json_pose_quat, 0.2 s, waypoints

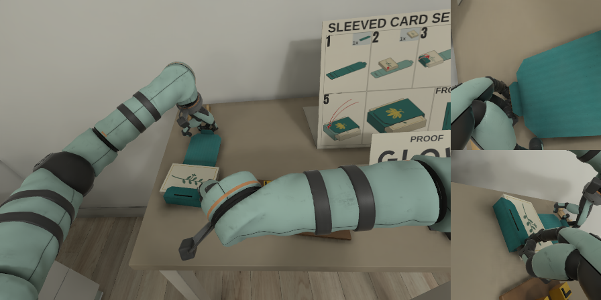R 421 179 28, 4 5 -100, 72 69 6, 0, tips 28 66 80, 24 92 102, 5 34 54. L 643 332 11, -12 44 -89, -70 59 39, 28, tips 13 -12 90, 13 -67 91, 5 -37 62. Base. Head 22 30. Camera 225 35 439, 63 32 -70, 36 -93 -10
{"right": {"position": [0.421, 0.179, 0.028], "rotation": [0.008, 0.390, 0.920, 0.031], "gripper": 0.000, "thumb": [0.028, 0.066, 0.080], "index": [0.024, 0.092, 0.102], "middle": [0.005, 0.034, 0.054]}, "left": {"position": [0.643, 0.332, 0.011], "rotation": [0.032, -0.385, 0.892, 0.234], "gripper": 0.028, "thumb": [0.013, -0.012, 0.090], "index": [0.013, -0.067, 0.091], "middle": [0.005, -0.037, 0.062]}, "base": [0.000, 0.000, 0.000], "head": [0.380, 0.520]}

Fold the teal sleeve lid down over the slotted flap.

{"right": {"position": [0.420, 0.179, 0.025], "rotation": [0.006, 0.390, 0.921, 0.025], "thumb": [0.028, 0.065, 0.080], "index": [0.024, 0.088, 0.104], "middle": [0.005, 0.033, 0.054]}, "left": {"position": [0.643, 0.333, 0.010], "rotation": [0.034, -0.385, 0.892, 0.235], "thumb": [0.012, -0.011, 0.090], "index": [0.013, -0.068, 0.091]}}
